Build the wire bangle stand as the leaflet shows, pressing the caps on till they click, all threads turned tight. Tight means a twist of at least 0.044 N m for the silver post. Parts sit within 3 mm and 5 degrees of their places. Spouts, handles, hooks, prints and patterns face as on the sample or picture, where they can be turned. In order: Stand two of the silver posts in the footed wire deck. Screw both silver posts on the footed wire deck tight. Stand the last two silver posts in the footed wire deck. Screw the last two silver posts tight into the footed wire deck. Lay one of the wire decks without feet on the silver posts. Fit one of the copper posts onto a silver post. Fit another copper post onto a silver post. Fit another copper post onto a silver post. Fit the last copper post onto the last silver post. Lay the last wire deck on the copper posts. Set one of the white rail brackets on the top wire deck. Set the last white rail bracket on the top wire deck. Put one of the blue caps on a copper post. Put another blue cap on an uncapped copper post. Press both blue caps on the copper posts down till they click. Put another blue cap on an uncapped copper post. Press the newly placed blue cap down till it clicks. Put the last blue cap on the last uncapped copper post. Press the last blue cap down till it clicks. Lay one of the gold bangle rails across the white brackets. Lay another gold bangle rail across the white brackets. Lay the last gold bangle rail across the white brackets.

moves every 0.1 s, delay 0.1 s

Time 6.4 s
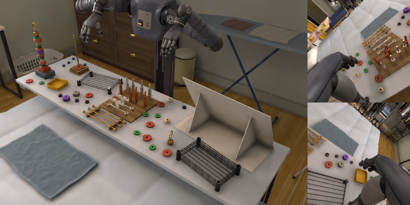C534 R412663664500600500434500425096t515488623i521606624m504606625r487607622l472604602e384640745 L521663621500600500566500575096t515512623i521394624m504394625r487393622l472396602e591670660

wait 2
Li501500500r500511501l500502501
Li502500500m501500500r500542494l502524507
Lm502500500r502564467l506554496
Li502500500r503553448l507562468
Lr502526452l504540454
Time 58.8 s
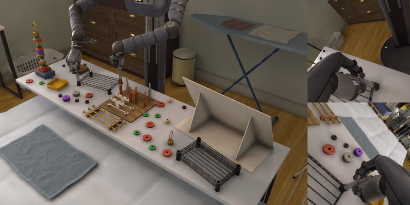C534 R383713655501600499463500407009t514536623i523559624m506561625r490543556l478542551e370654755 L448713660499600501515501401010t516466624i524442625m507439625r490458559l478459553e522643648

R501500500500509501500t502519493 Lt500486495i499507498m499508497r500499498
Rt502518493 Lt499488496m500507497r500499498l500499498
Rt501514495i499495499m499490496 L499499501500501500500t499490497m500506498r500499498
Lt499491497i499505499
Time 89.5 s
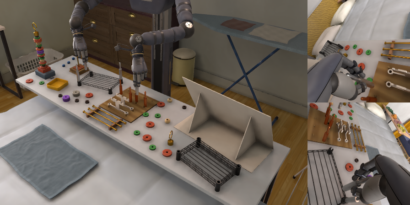C534 R393694664500600500526500404011t515532624i524557626m507559626r490541564l478540558e380648766 L471695592500600499491501600009t516466624i524442626m506441625r490459559l479459554e543646652

Lt500495498i499504498m500502499l500499498 B483501463
R501500498 Lt500496499i499503499m501501500 B491501482
L501502498t500496499r500500501l501500500
R501501496 L502502497t501493498i499504499m500502499
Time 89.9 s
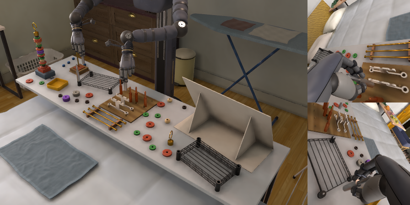C534 R389694676500600499519499402011t515532624i524557626m507559626r490541564l478540558e383648778 L461695599500600499498501600011t516467624i524442625m506440625r490458557l478459552e537646654

Lt501492498m500503499r499499500
Lt501493498l500500499
R500499502 Lt500494498m500502499
hold
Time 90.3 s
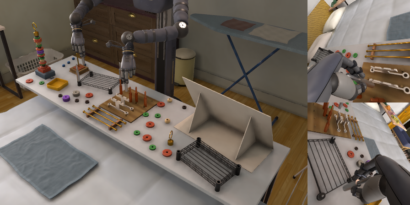C534 R389694675500600500520500402011t515532624i524557626m507559626r490541564l478540558e383648777 L462695598500600499497501600010t516466624i524442626m506440625r490457557l478459552e538646654

Lt500495499l500500501
Lt501494499
Lt501491497i499505498m500504498
Lm500503499r500500499l500500499
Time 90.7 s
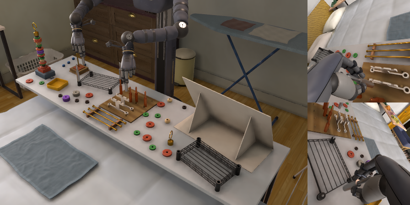C534 R389694675500600500520500402011t515532624i524557626m507559626r490541564l478540558e383648777 L462695598500600500497500600010t516466624i523442625m506440625r489457558l478459553e538646654

R501499502 L500498501t501493498i499504499 B500500500
R503500505500501500500 L499496502i499505499
R507502510499503500500 L497494504t501489497i499507498m500505498
R513507518498505500500 L490495512500499500500t501489497
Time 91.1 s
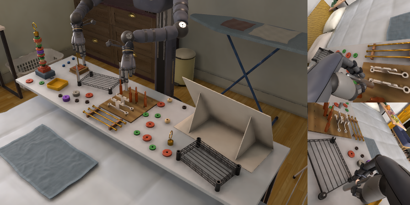C534 R391694677500600499518499402011t515532624i524557626m507559626r490541564l478540558e383648780 L462694599500600500497500600010t516466624i523443626m506441625r490457557l478459552e538646654

R516514523498505500500 L482497522500498500500t500491497i499505498m500504498r500499499
R514522520499504500500 L474498532500498500500t500494498i499504498m500503499
R509525514499503500500 L469499538500498500500t500495499i499503499m500502499
R505521507 L465502541501497500500r500501501l501500501e470507509
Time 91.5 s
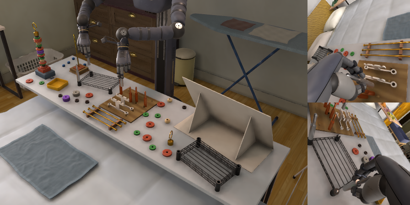C534 R396702685499600497512497401011t515532624i524557626m507559626r490541564l478540558e385653789 L452693611499600499495501600010t516467624i524443625m507441625r490457556l478459551e530649656

R501513502500501500500 L465506541501497500500t501492498i499504499m500503499e467507511
R500506500 L467509540500497500500l501500500e467508514
L471514536501497500500t501494498m500502499e471509516
L480520526t500496499i500503499e479510515
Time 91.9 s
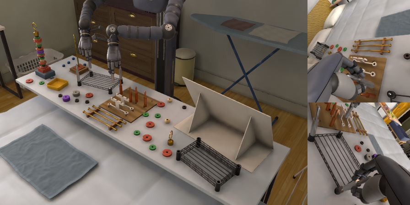C534 R397706685499600497511497401011t515532624i524557626m507559626r490541564l478540558e386654789 L438697628499600500490499599010t516466624i524442626m507440625r490458557l478459552e516652662

L489524515m500501499r500500501l500500501e488508511
L496521506r500500502l500501502
L499514501500500500500i499503499m500502499
Lt501494498
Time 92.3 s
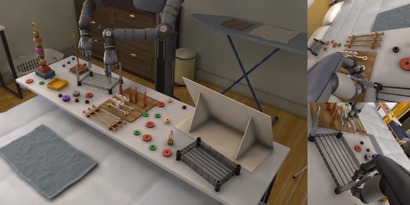C534 R397706685499600497511497401011t515532624i524557626m507559626r490541564l478540558e386654789 L435706632500600501489499599010t515467624i524443626m507440625r490458559l478460553e513655665

L500501500
Lt501493498i499504499m499503499r500500499l501499499
Lt501492498m499504499
Lt501489497i499506498m499505498r500499498l500499498
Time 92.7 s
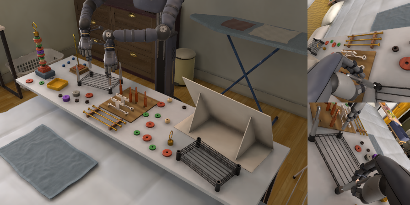C534 R397706685499600497511497401011t515532624i524557626m507559626r490541564l478540558e386654789 L435706632500600501489499599010t516466624i524442626m506440625r490458558l479459553e513655665

L501500500t501490498r500499498
R500503499 L500503500499500501500t501492498m500504499
R500508499 L500507500497500502500t501493498i499505498m500503499
R500511499 L500510500t500495499i499504499m501502500
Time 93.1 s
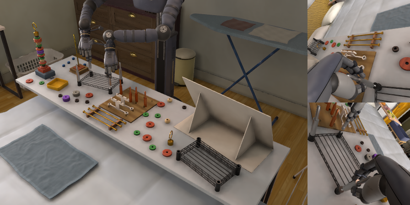C534 R397708685499600497511497401011t515532624i524557626m507559626r490541564l478540558e386655789 L435707631498600499490501599009t516466624i524443625m506441625r490457557l478459552e514656666

R500510499 L500511500498500501500t500496499i499503499r500501501l501500501
R500509499 L500510500t500497499i499502499m500501499r500501502l501501502
R501508500 L500509500t500497499m500501499r500501503l501501503
R500506500 L500506500t500498499r500501503l501501503
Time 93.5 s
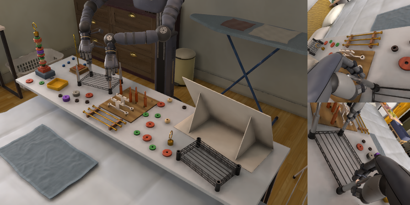C534 R397711684500600497511497401011t515532624i524557626m507559626r490541564l478540558e387656789 L435711631497600497490503599010t516467624i524443625m506440625r490458558l479459553e514657667

Li500502500m500501500r500501503l500501503
Lt501494498i499503499m500502499
Lt501490497i499506498m500504498r500500499l500500499
Lr500500497l501499498
Lt501490497i499506498m500505498
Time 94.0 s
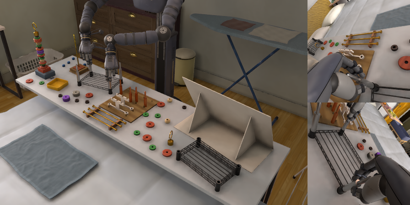C534 R397712684499600497511497401011t515531624i524557626m507559626r490541564l478540558e388656788 L434712631497600497490503599009t516466624i524443625m506440625r490459561l478460555e514657667

R500500500501502500500 L500500500501501499500t501487496i498507498m500506498r500499497l501499498
R500500500502506500500 L500500500502506498500l500500498
R501501500502512499500 L500500500502511498500t501488496r500499498l500500498
R501501500502524499500 L500500500501524498500t501490497i499507498m499505498l500499498
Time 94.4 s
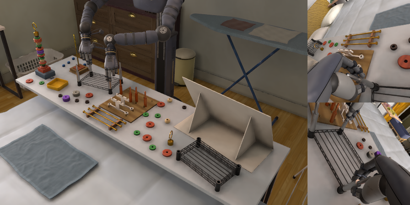C534 R397712684499600499505499400011t515531624i524557626m507559626r490541564l478540558e389657788 L434712631499600499495501600009t516465624i523443626m507441625r490458558l479459552e515657666

R501501500501539500500t500502500 L501500500501539499500t501491498i499506498m499504499r499499498l500499499e534493482
R501501500501549500500 L501500500500550500500t501493498i499505498m500503499
R501501500500554500500 L502501500500554500500t501494498i499504498r500499500
R501501500500553501500 L501501500500552500500t500495499i499503499m500502500r500500501l500500501e529479481
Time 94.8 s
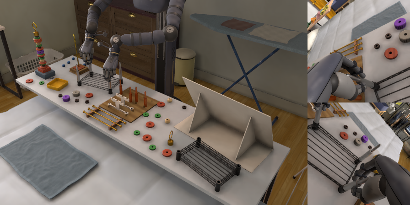C534 R397712684501600500449500414011t515532624i524557626m507559626r490541564l478540558e400668785 L435712631500600499552500586009t516466624i524443626m506441625r490457556l478458551e529653659

R500501500500547501500 L501501500501546500500t500496499m500501499r500501502l501501502e517473481
R500501500501542500500 L501501500501541500500t500494499i499505499m500503499r500501502
R501501500501538500500e525506468 L501501500501538500500t500495499i499504499m500502499
R501501500501535500500 L501501499501535500500t500496499
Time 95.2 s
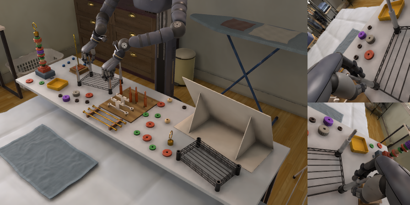C534 R397712684501600499407500464011t515532625i524557626m507559626r490541564l478540558e413674773 L435712632501600499593500536010t516466624i524442626m506440625r490458558l479459553e534643652

R501501500501534500500 L501501499500533500500t500497499i500503499r500500501l500500501
R501501500501532500500 L501501499500531500500t500498499m500501500r500500502
R501501499501528501500 L501501499500528500500t499498499r500501502l500501502
R501501499501522500500 L500501499500522500500i499502499r500501503l501501502
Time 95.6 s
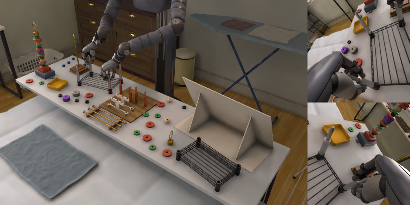C534 R397712684500600500401500511011t515532625i524557626m507560626r490541564l478540558e421673761 L435712631500600500599500490010t516466624i524442626m506440625r490458560l478459554e529642652

R501501500500512500500 L500500500500512500500t499497499i499503499m500502499
L500500500500504500500t500494499i499504499m500503499r500500501
L500500500500501500500t500491498i499505499m500504499r500499498l500499499
Li499505498m500504498l500499498
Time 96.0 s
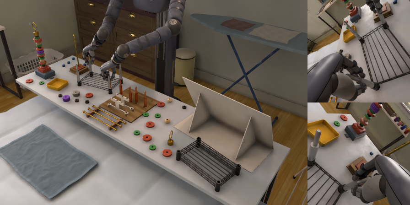C534 R397712684500600499404500526011t515532625i524557626m507560626r490541564l478540558e423673758 L435712631500600500597500474010t516467624i524443626m506440625r490459562l479460556e527642653

Lt500493498m500503499r500500497
Ri500499500 Lt500496499i499502499m500502499r500500499
R501500500500499500500t501500500i500499500m500499500 L501501499500499500500t500499500i500500501m500501500r500500501l500501501
R501501500500496500500t500499500i500501500m500501500 L501501500500496500500t500501500i500499500m500499500
R500501500500491500500t500497500i500503500m500503500 L501500500500491500500t500503500i500498500m500497500
